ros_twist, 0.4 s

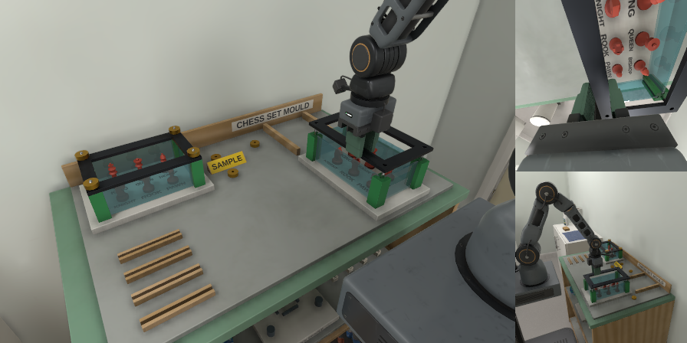R 402 -64 136, 1 -3 -100, 0 -100 3, 25. Base. Camera 11 418 495, 70 -41 -58, -52 -85 -1

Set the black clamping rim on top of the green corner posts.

twist: {linear: {x: -0.001, y: -0.002, z: -0.025}, angular: {x: 0.00, y: 0.00, z: 0.00}}
gripper: {position: 0.000}
cmd_vel: {linear: {x: 0.000, y: 0.000}, angular: {z: 0.000}}
